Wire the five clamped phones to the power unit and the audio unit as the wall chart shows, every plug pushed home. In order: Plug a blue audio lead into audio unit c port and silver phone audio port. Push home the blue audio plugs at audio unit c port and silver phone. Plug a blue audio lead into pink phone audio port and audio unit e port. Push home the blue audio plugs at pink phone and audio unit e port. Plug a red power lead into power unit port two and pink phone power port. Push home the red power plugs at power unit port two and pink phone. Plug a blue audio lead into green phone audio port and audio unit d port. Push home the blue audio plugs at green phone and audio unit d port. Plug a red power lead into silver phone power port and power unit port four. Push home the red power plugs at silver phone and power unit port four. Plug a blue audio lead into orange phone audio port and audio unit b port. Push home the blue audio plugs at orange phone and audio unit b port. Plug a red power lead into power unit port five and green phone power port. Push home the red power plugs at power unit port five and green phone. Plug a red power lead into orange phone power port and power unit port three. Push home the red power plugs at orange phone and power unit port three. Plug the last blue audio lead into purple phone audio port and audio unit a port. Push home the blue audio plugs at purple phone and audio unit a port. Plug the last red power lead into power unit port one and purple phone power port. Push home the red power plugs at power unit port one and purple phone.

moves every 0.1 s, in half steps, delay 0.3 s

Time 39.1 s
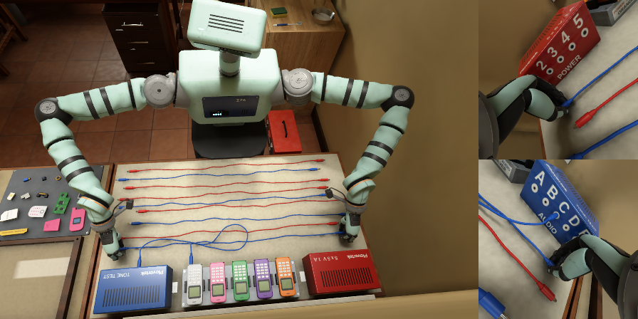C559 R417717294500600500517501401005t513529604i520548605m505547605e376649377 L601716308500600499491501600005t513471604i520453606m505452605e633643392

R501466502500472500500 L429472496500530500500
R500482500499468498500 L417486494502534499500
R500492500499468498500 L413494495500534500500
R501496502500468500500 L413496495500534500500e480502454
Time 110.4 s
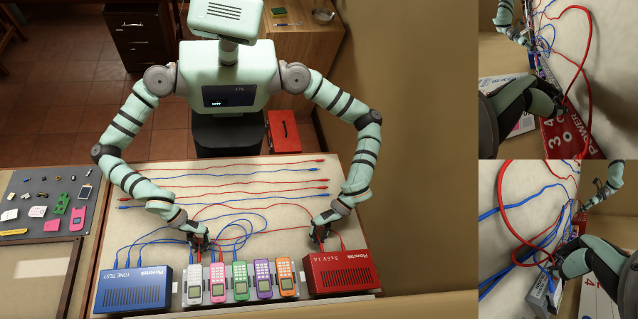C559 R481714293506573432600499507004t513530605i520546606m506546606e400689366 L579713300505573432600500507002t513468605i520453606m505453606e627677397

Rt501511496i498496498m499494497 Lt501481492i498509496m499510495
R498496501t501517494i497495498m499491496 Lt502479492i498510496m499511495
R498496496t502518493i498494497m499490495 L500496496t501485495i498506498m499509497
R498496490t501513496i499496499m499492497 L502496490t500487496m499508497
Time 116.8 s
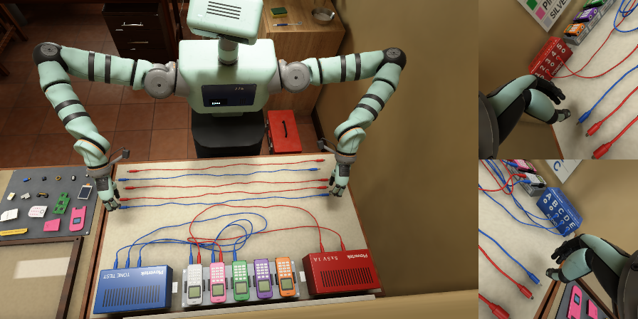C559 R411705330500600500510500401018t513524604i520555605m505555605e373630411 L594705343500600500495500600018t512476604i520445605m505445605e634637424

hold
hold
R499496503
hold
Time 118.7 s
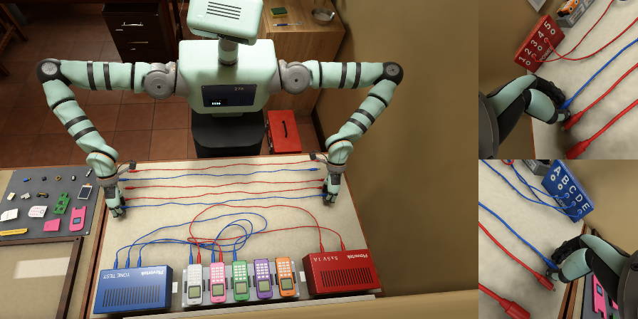C559 R410722330500600500508500400018t512525604i520555605m505555605e371641406 L594722344500600500492500600018t513476604i520445605m505445605e635646420

Lt501490497i499504499m500505498
Rt501501500i500498500m500498500 Lt502484495i499507498m500507497
R498500501t501503500i500496500m500496500
R498498501m500496500 L501496502m499504499
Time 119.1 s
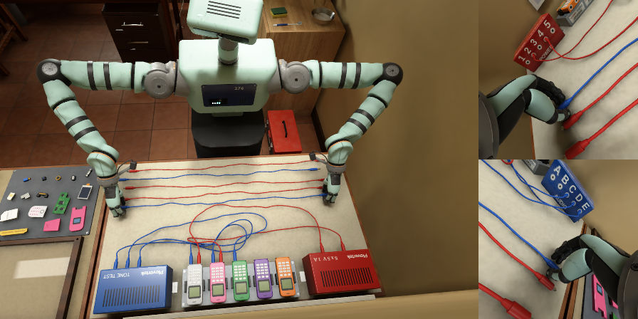C559 R410722330500600500507500400018t512525604i520555605m505555605e371641406 L594722344500600500492500600013t513473603i520446605m505447604e635647419

Rt500504500i500496500m500495500 Lt500493498i499505499m499505499
Rt500504500i500496500m500495500
Rt500505500i500496500m500495500 Lt500492498i499505499
Rt500505500i500495500m500495500 Lt501491497i500506498m500505498
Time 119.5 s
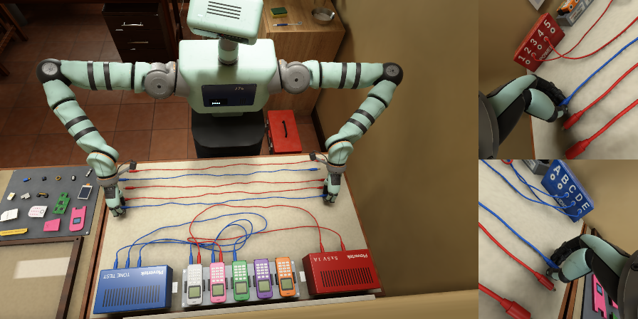C559 R410722330500600500507500400013t513526604i520551605m505551605e371641406 L594722344500600501492499600006t514468602i520448604m505449604e635646419

Rt500501500i500495500m500501500 Lt501490496
Rt500505499i500499500m500499499 Lm500506498
Rt501511496i499497498m500496497
Rt502517494i498495497m499492497
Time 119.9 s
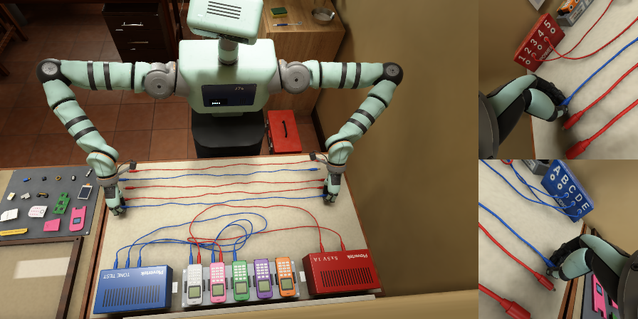C559 R410722330500600500507500400008t513527605i520547606m505547606e371641406 L594722344500600501492499600005t513468603i520449604m505450604e635646420

Rt502518494i498493497m499492497
hold
R501494502i499492497 L499494503
R501474502t501516494m500492496 L499472503
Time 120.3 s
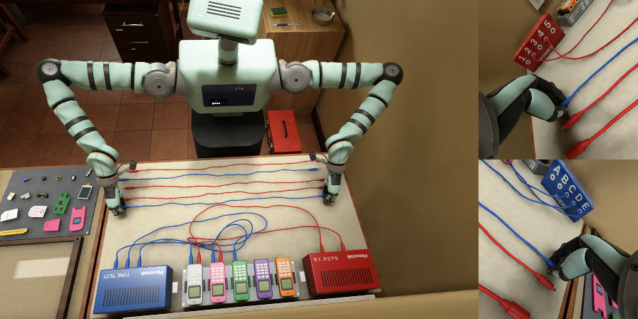C559 R410722330500600500507500400006t513529604i520547605m505547605e371641406 L594722344500600501492499600005t513468602i520449604m505450604e635646420

R501450502 L498448501
R503432501500494500500 L495434498500504500500
R507430497500488500500 L489432494500510500500
R516448487500480500500 L478448483500520500500
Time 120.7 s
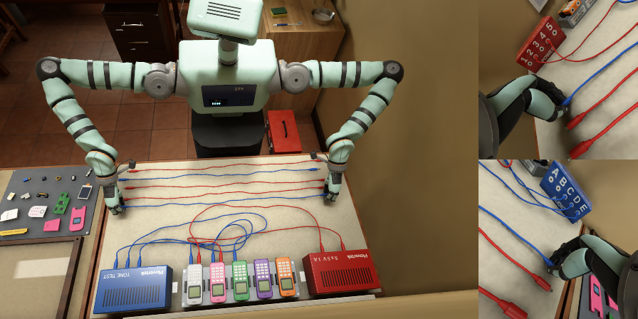C559 R410717330500600500507500400005t513529604i520547605m505547605e371637407 L594716344500600501492499600005t513468602i520449604m505450604e635643421

R523470477500470500500 L468470475500530500500
R526486474500466500500 L460486471498534501500
R527494476499466498500 L459494470498536501500
R526496478500466500500 L460496471500536500500
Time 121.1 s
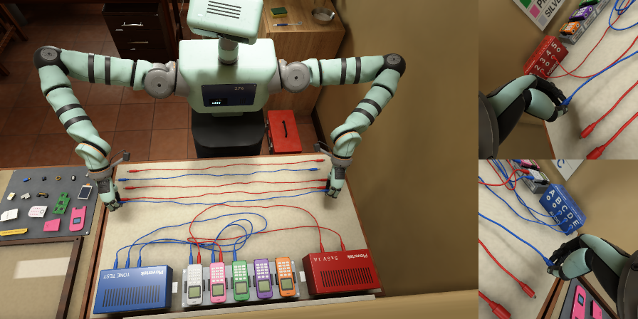C559 R413706327500600500522500402005t513529604i520547605m506547605e372634408 L589706340500600501507499600005t513468602i520449604m505450604e634641420

R526496478498464501500 L460496473500534500500e495524457
R526498478498464501500 L460496473500534500500
R526498478500466500500 L460496471498534501500
R526496478499466498500 L460496471498534501500
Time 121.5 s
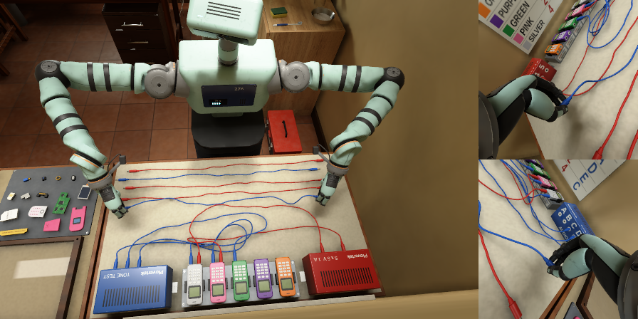C559 R419705321500600500547500412005t513529604i520547605m506547605e371642402 L580705333501600501534499594005t513468603i520449604m505450604e634647411

R527496478499466498500 L460496473500536500500
R527496478500466500500 L460498473500536500500
R526496478498466501500 L460498473498534501500
R526496478498466501500e521532452 L462496473498534501500
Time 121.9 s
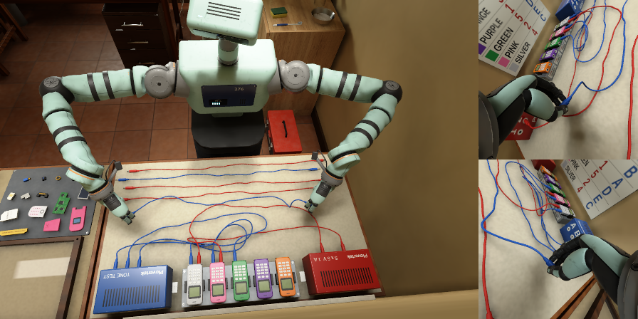C559 R425705316501600500569500428005t513529604i520547605m506547605e372652395 L571705327501600501558499582005t513468603i520449604m505450604e632653401

R527496478500466500500 L462496473500534500500
R527496478500466500500 L460496473500534500500
R526498478500466500500 L460496471498534501500
R526496478498466501500 L460496471498534501500
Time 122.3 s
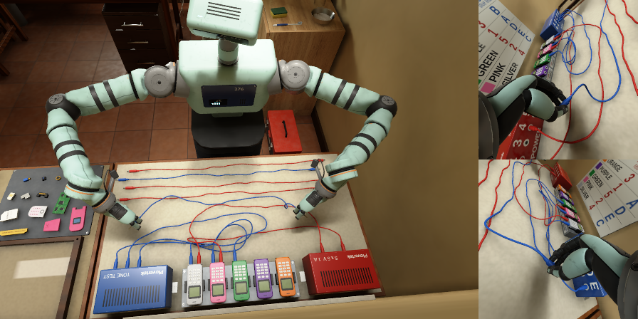C559 R431705310500600500586500449005t513529604i520547605m506547605e376659385 L562705320501600500577499563005t513468603i520449604m505450604e627659390

R527496478498466501500 L460496473500534500500
R528496479500466500500 L460498473500534500500
R526496478500466500500 L460498473498534501500
R527498476498466501500 L462498471498534501500
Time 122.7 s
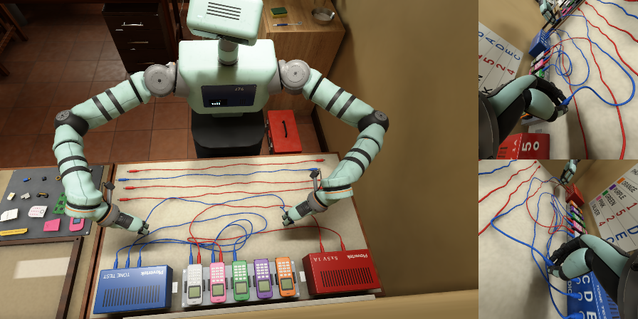C559 R437705304500600500596500473005t513529604i520547605m506547605e383665374 L553705313500600500592499540005t513468603i520449604m505450604e618664379

R527504471498468501500 L462502466500532500500
R521520463500476500500 L472518460499524498500
R515530454500484500500 L487532453497516499500
R510526457 L497526456498508501500
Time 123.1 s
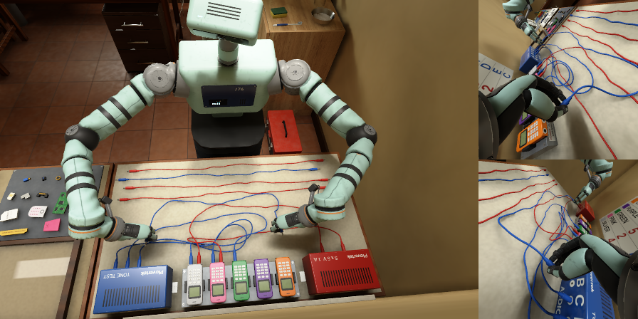C559 R443705298501600500600499500005t513529604i520547605m506547605e394668363 L544705306500600501599500515005t513468603i520449604m505450604e606667368

R505514465 L502514464
R501502482 L503504481
R501496497
R502496504499500503500
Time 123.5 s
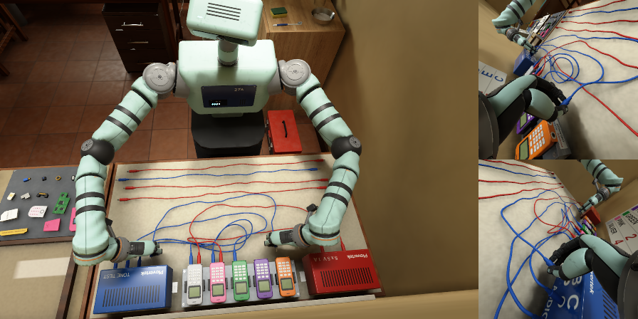C559 R445712288501600501600499507005t513529604i520547605m506547605e406670355 L542711296500600500600500507005t513468602i520449604m505450604e595670361

Lt500490497m500507497
R499496503498500501500
hold
R500498500500498500500 L502498499500502500500
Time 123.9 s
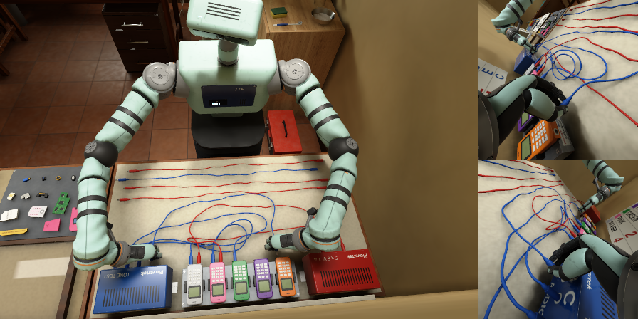C559 R445712288500600500600500507005t513529604i520547605m506547605e407670354 L542711295500600500600500507005t513468603i520450604m505450604e594670361

R501498497500496500500t501515495m499491495 L506498498500506500500t500488496i499506499
R500496496500496500500 L507498495500506500500
R501496493 L504498494500504500500
R501496493 L503498492
